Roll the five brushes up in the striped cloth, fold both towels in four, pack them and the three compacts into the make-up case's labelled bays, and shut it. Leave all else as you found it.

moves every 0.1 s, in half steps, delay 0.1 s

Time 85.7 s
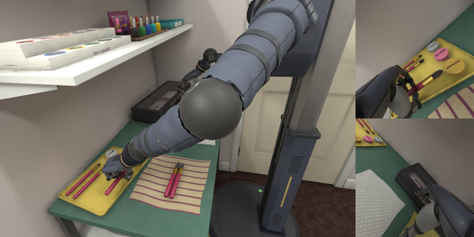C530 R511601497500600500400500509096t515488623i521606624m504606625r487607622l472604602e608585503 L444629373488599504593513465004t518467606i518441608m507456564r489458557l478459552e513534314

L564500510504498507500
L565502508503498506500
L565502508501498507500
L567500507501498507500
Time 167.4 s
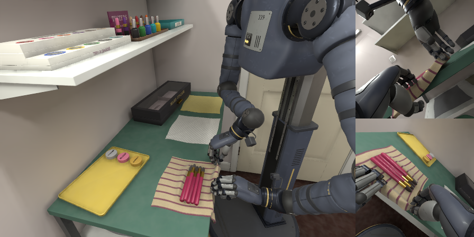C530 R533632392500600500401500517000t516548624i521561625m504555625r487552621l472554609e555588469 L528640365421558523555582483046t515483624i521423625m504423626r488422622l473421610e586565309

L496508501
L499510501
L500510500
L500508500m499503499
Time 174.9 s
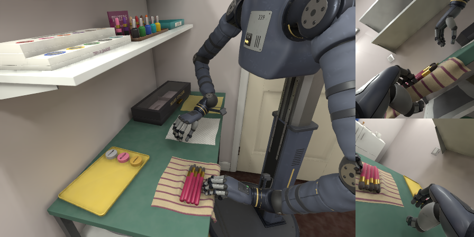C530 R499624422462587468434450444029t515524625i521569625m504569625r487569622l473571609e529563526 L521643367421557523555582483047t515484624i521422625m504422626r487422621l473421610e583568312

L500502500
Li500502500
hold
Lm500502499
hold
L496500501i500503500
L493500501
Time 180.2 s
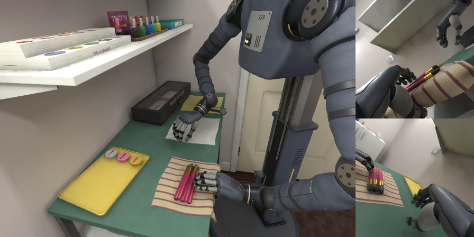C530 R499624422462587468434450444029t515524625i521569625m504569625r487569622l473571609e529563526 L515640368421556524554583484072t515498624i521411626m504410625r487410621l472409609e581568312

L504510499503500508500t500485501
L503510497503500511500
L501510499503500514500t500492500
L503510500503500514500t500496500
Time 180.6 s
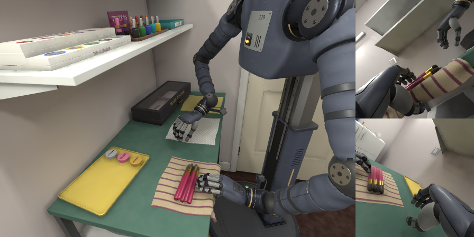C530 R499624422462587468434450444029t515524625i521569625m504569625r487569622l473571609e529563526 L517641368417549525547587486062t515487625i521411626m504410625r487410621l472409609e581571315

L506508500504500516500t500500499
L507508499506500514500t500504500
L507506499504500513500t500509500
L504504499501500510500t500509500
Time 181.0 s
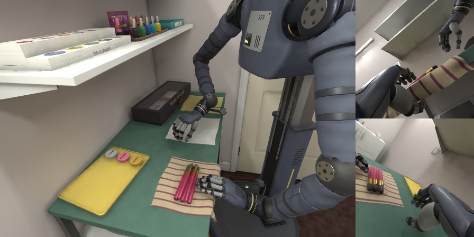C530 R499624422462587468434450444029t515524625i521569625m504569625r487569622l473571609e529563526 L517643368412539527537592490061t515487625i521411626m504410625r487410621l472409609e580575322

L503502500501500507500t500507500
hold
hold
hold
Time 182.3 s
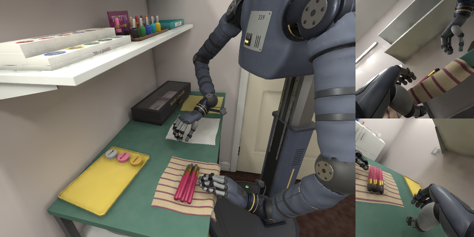C530 R499624422462587468434450444029t515524625i521569625m504569625r487569622l473571609e529563526 L518640368410534526533594490069t515495625i521411626m504410625r487410621l472409609e581576323

L508494497
L508496497
L508496497
L508496497
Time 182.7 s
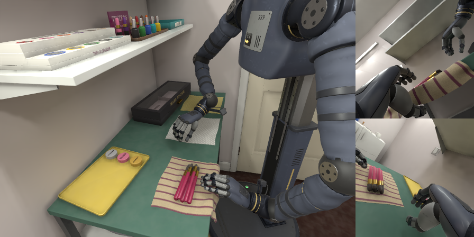C530 R499624422462587468434450444029t515524625i521569625m504569625r487569622l473571609e529563526 L519639367410534526533594490069t515495625i521411626m504410625r487410621l472409609e582575321

L508498497
L508498497
L508498497
L508496497
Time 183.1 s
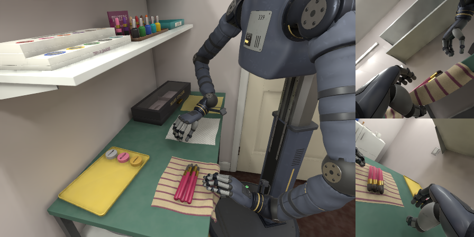C530 R499624422462587468434450444029t515524625i521569625m504569625r487569622l473571609e529563526 L521638366410534526533594490069t515495625i521411626m504410625r487410621l472409609e583574320

L508496497
L507496499
L506496497
L504494499
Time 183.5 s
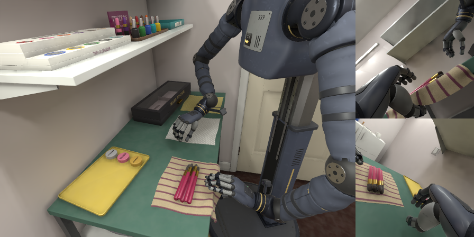C530 R499624422462587468434450444029t515524625i521569625m504569625r487569622l473571609e529563526 L523638366410534526533594490069t515495625i521411626m504410625r487410621l472409609e584574319

L503492500
L501492499
L501492499
L500494500
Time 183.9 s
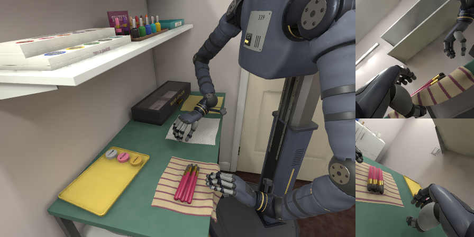C530 R499624422462587468434450444029t515524625i521569625m504569625r487569622l473571609e529563526 L523636366410534526533594490069t515495625i521411626m504410625r487410621l472409609e584572318

L499494501
hold
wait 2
L501498499
L501496499
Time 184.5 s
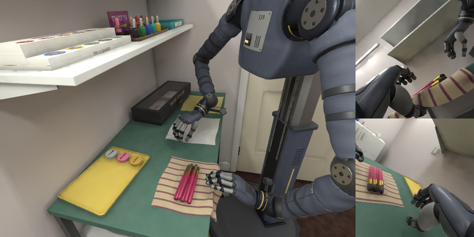C530 R499624422462587468434450444029t515524625i521569625m504569625r487569622l473571609e529563526 L523635366410534526533594490070t515495625i521411626m504410625r487410621l472409609e584572317

L503492500500500497500
L503490500499500496500
L504488499499500496500
L504488499499500496500
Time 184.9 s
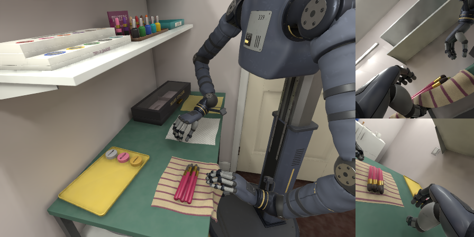C530 R499624422462587468434450444029t515524625i521569625m504569625r487569622l473571609e529563526 L524634366410536526534593490070t515495625i521411626m504410625r487410621l472409609e585570315

L504490499
L504490499500500497500
L503490500499502496500
L503492500
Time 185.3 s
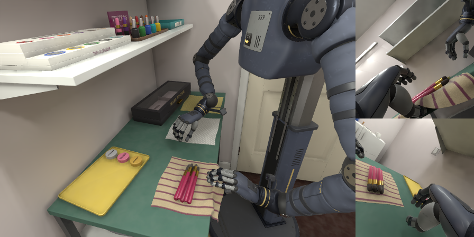C530 R499624422462587468434450444029t515524625i521569625m504569625r487569622l473571609e529563526 L525632365411538526537592489070t515495625i521411626m504410625r487410621l472409609e585568312

L501494499500500497500
L501496499
hold
L500498500
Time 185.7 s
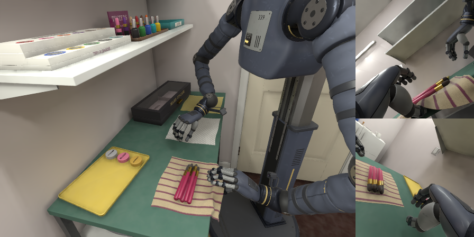C530 R499624422462587468434450444029t515524625i521569625m504569625r487569622l473571609e529563526 L525630365412541526539591489070t515495625i521411626m504410625r487410621l472409609e586566310

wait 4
L501502501499500499500t500498500i500503500m500505500r500506500l500505501
L501504501499500496500
L503506500499500496500i500504500m500505500l500505500
L503504497499500496500t500497500i500504500m500505500r500505500l500504500
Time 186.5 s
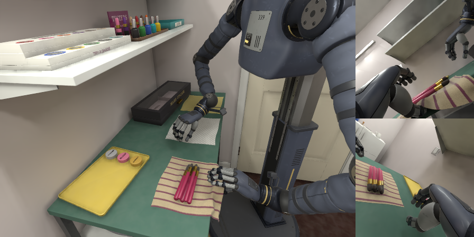C530 R499624422462587468434450444029t515524625i521569625m504569625r487569622l473571609e529563526 L525631365413542526540591488066t515494625i521413626m504414625r487415621l472413610e586566310

L503504497499500496500i500504500m500505500r500505500l500504500
L501504499499500496500i500504500m500505500r500505500l500504500
L503506500499500496500t500497500i500504500m500505500r500505500l500504500
L503504500499500496500i500504500m500505500r500505500l500504500
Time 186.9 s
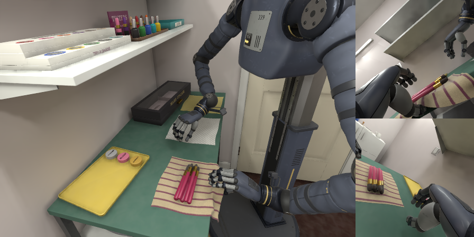C530 R499624422462587468434450444029t515524625i521569625m504569625r487569622l473571609e529563526 L526632365414545525543589487058t515491625i521418626m504420626r487420621l472418609e586565309

L501504499499500496500t500497500i500505500m500505500r500505500l500504500
L501504499t500497500i500505500m500505500r500505500l500504500
L503504500500500497500t500496500i500506500m500505500r500505500l500504500
L503504500499500496500t500496500i500506500m500505500r500505500l500504500
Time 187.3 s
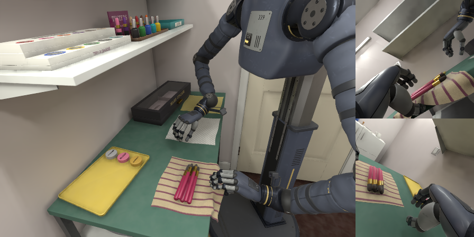C530 R499624422462587468434450444029t515524625i521569625m504569625r487569622l473571609e529563526 L526633365415547525545588486049t515488625i521423626m504426625r487426621l472423609e586565309

L501504499499500496500t500495500i500506500m500505500r500505500l500504500
L501504499499500496500t500494500i500506500m500505500r500505500l500504500
L501504501499500496500t500494500i500506500m500505500r500505500l500505500
L503504500499500496500t500494500i500507500m500505500r500505500l500505500
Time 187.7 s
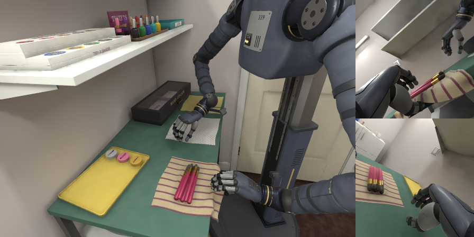C530 R499624422462587468434450444029t515524625i521569625m504569625r487569622l473571609e529563526 L527634364417550524548587486037t515483625i521430626m504432626r487432621l472428609e587564308

L501506499499500496500t500493500i500506500m500505500r500505500l500505500
L501506499499500496500t500493500i500507500m500505500r500505500l500506500
L501504499499500496500t500493500i500507500m500506500r500505500l500506500
L503504500499500496500t500493500i500507500m500506500r500505500l500506500
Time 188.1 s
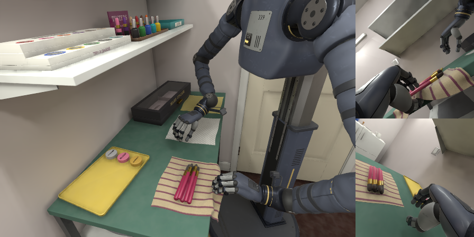C530 R499624422462587468434450444029t515524625i521569625m504569625r487569622l473571609e529563526 L527635364419553524551585485023t515475625i521438626m504438626r487438621l472434609e587564308

L503504500499500496500t500493500i500507500m500506500r500505500l500506500
L503504500499500496500t500493499i500507499m500506499r500505500l501506500
L501504499499500496500t500493500i500507499m500506500r500505500l501506500
L501504499499500496500t500494500i500507499m500505500r500505500l500506500
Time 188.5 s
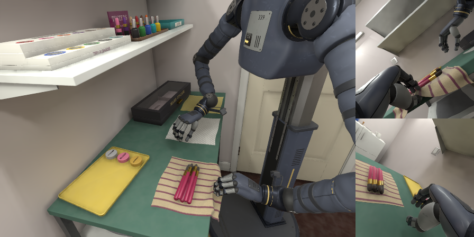C530 R499624422462587468434450444029t515524625i521569625m504569625r487569622l473571609e529563526 L528636364420556523553583484007t515467625i521446626m504445626r487444621l472442610e587563308

L501502499500500497500t500495500m500505500r500505500l500506500
Lt500493500m500505500r500505500l500506500
Lt500492499r501504500
Lm500501499
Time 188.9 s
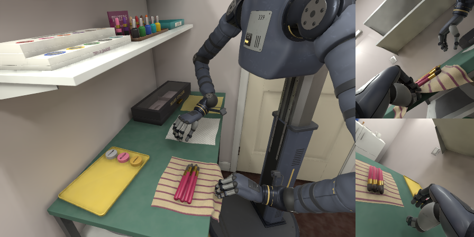C530 R499624422462587468434450444029t515524625i521569625m504569625r487569622l473571609e529563526 L528637364421557523555582484000t515464626i521451625m504451626r487450622l472449610e587563307

Lt501487496i499506498m500503498
Lt502479492i499510496m500505497
Lt503475490i498513495m501507497
Lm501506497
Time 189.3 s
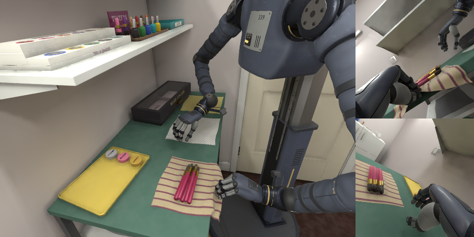C530 R499624422462587468434450444029t515524625i521569625m504569625r487569622l473571609e529563526 L528637364421557523555582484000t515462626i521451625m504452625r488453622l472451610e587563307

hold
hold
Lt504476490
hold
L499494501499500496500
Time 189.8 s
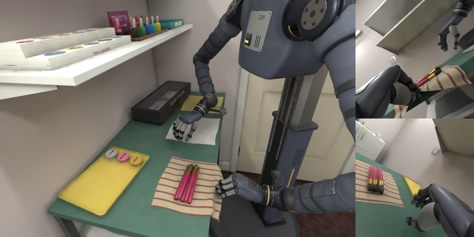C530 R499624422462587468434450444029t515524625i521569625m504569625r487569622l473571609e529563526 L528637364421557523555582484000t513461625i518451625m505453625r488453622l472451610e587563307

L496488501497500492500
L493478501496500487500
L490472501494500483500e494464469
L487470504496500479500
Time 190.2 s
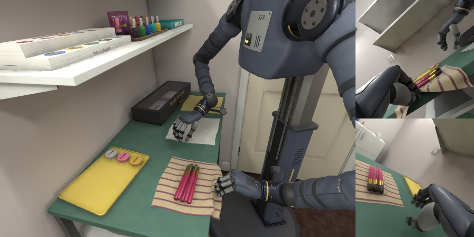C530 R499624422462587468434450444029t515524625i521569625m504569625r487569622l473571609e529563526 L527633364427565521562576481000t513462625i518451625m505453625r488453622l472451610e587557302

L486472506494500477500
L486474506494500477500
L483474506493500476500
L480474506493500476500
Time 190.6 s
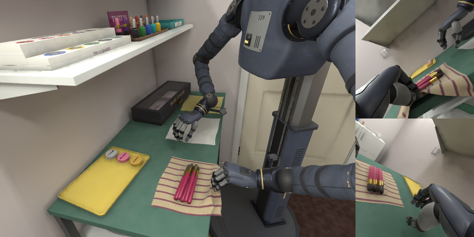C530 R499624422462587468434450444029t515524625i521569625m504569625r487569622l473571609e529563527 L524629365437576518573565479000t513462625i518451625m505453625r488453622l472451610e587552298

L480476506493500473500
L477478506493500473500
L477480506493502476500
L477484506493500476500
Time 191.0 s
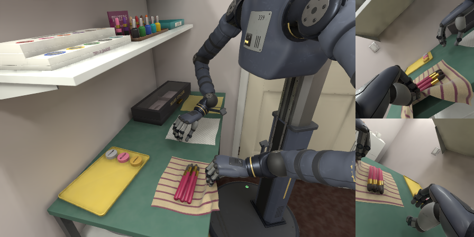C530 R499624422462587468434450444029t515524625i521569625m504569625r487569622l473571609e529563527 L520624367455588513585547475000t513461625i518451625m505453625r488453622l472451610e585544294

L477486506493500473500
L479488507493500473500
L476490507493500476500
L476492507493500476500
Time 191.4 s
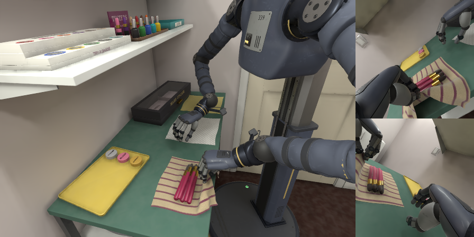C530 R499624422462587468434450444029t515524625i521569625m504569625r487569622l473571609e529563527 L516622368470595509591531473000t513461625i518451625m505452626r488453622l472451610e581542293

L476492507493500473500
L479494507493500476500
L482496507493500479500
L486498506494500483500
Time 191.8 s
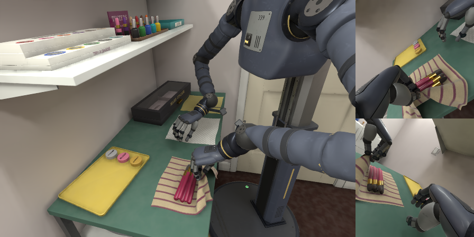C530 R499624422462587468434450444029t515524625i521569625m504569625r487569622l473571609e529563527 L512620369489599503595511472000t513461625i518451625m505452626r488453622l472451610e571542294

L490498504497500489500
L494498500499500493500
Le489494500
L500500500
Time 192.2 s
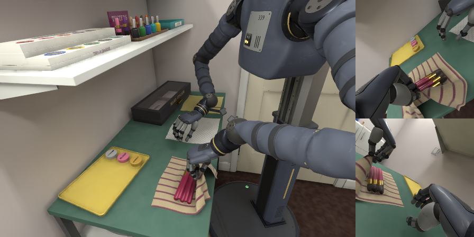C530 R499624422462587468434450444029t515524625i521569625m504569625r487569622l473571609e529563527 L510620369495600501596505471000t513461625i518451625m505452626r488453622l472451610e568541294

hold
hold
hold
L507500499503500506500
L513502496504500513500
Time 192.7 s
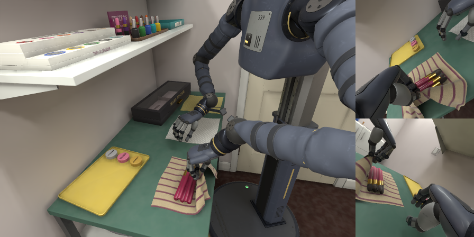C530 R499624422462587468434450444029t515524625i521569625m504569625r487569622l473571609e529563527 L510620370494600502596506471000t513461625i518451625m505452626r488453622l472451610e567541294

L518504493506500520500
L524506493506500525500
L528508491509498528500
L528508491509500528500
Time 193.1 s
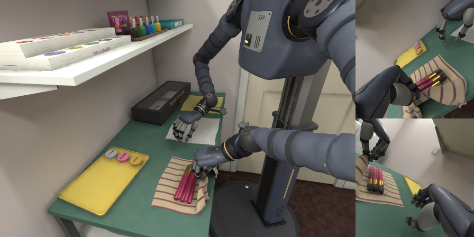C530 R499624422462587468434450444029t515524625i521569625m504569625r487569622l473571609e529563527 L514621368479598506594522472000t513461625i518451625m505452626r488453622l472451610e575541293

L525510491509500528500
L524512493507500527500
L524514493507500527500
L525516494509500528500
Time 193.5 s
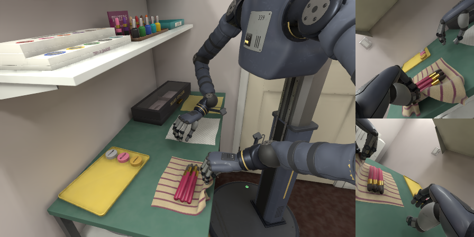C530 R499624422462587468434450444029t515524625i521569625m504569625r487569622l473571609e529563527 L519623367460591512587541474000t513462625i518451625m505453625r488453622l472451610e584543293

L525520494509500528500
L523522494509500528500
L523524494509500528500e502532518
L523528494509500528500
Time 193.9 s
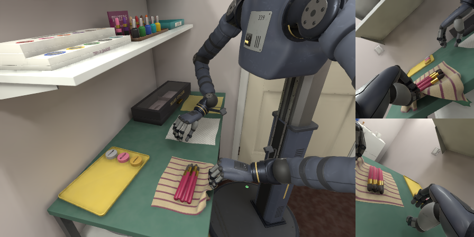C530 R499624422462587468434450444029t515524625i521569625m504569625r487569622l473571609e529563527 L524628365440578518575562478000t513462625i518451625m505453625r488453622l472451610e588549297

L521530496507500527500
L523532494507500527500
L521534493506500525500
L518534496507500524500
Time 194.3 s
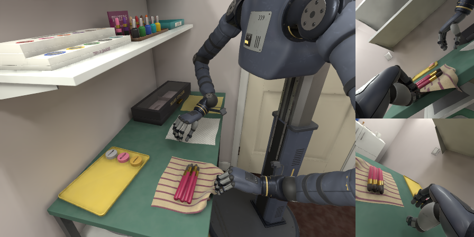C530 R499624422462587468434450444029t515524625i521569625m504569625r487569622l473571609e529564527 L528634364426564522561577482000t513462625i518451625m505453625r488453622l472451610e589558303

L510532499506500523500
L503530500504500518500
L500524500503500514500
L499516501503498508500
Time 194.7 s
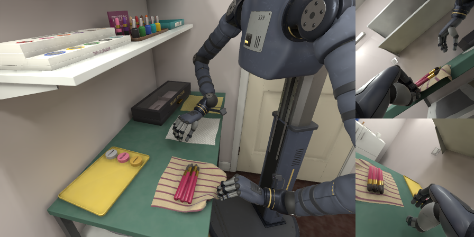C530 R499624422462587468434450444029t515524625i521569625m504569625r487569622l473571609e529564527 L529639364419553524550585485000t513462625i518451625m505453625r488453622l472451610e588565309

L499508501501498504500
hold
hold
hold
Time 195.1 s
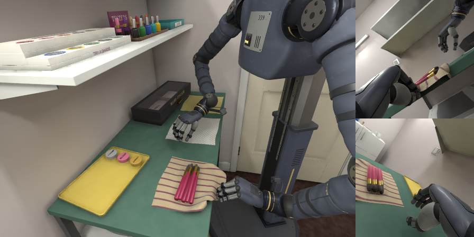C530 R499624422462587468434450444029t515524625i521569625m504569625r487569622l473571609e529564527 L529640364417550524548587486000t513462625i518451625m505453625r488453622l472451610e588568313

hold
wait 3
L501500499t504481493i502508497m500501499r499497500l499496500
Lt503496497i502493501m499490500r499489501l499491501
Lt502509499i502484501m500487500r500485501l500485500
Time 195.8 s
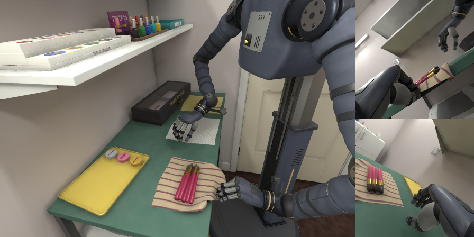C530 R499624422462587468434450444029t515524625i521569625m504569625r487569622l473571609e529564527 L529640364417550524548587486000t514462625i520451625m504452625r488452622l472450610e588568312

Lt501512499i501482501m500482501r500483500l500484500
L500500500t501514500i501483499m500487500
Lt500507500i500492499m500492500r500493499l501493499
Ll501496499
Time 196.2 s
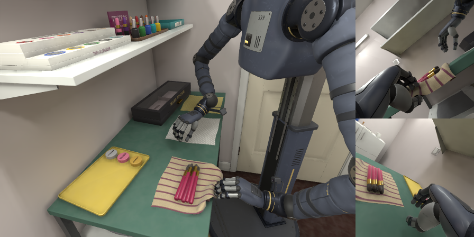C530 R499624422462587468434450444029t515524625i521569625m504569625r487569622l473571609e529564527 L529640364417550524548587486025t515473624i521433626m504434625r487434622l472433610e588568312

Lr500499500
Li500501500l500499500
hold
L501500499
L503500500
L503500500
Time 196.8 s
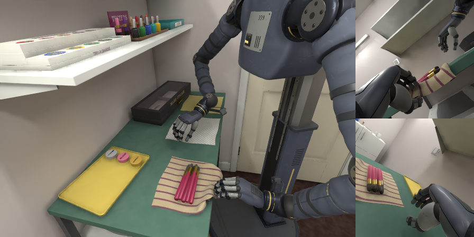C530 R499624422462587468434450444029t515524625i521569625m504569625r487569622l473571609e529564527 L529640364417550524548587486027t515474624i521433625m504432625r487432622l472430609e588568312

hold
L501500499
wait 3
L503500500t500501500i500498500m500499500r500498500l500498500
L513502496t500510500i500490500m500490500r500490500l500490500
L525504491t500518500i500482500m500484500r501487501l500482500
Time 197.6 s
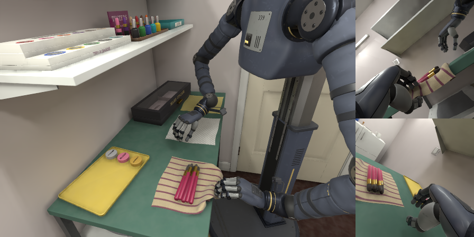C530 R499624422462587468434450444029t515524625i521569625m504569625r487569622l473571609e529564527 L530640364417550524548587486027t515474624i521433625m504432625r487432622l472430609e588568312

L531502489t500520500i500480500m500483500r500482500l501483500
L532498487500502500500m500486500r500486500
L527484484499504493500
L518466482496506487500l500498499
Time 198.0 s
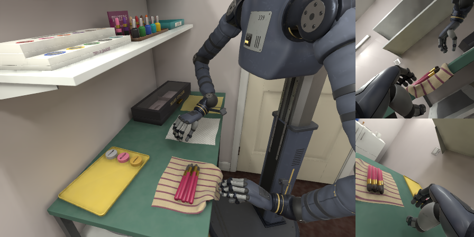C530 R499624422462587468434450444029t515524625i521569625m504569625r487569622l473571609e529564527 L536641361417550525548587486066t515494624i521412626m504414625r488414622l473411609e591567312

L510450479493506482500
L504444479493508479500
L498446482494506480500l499497499
L493450484494502483500
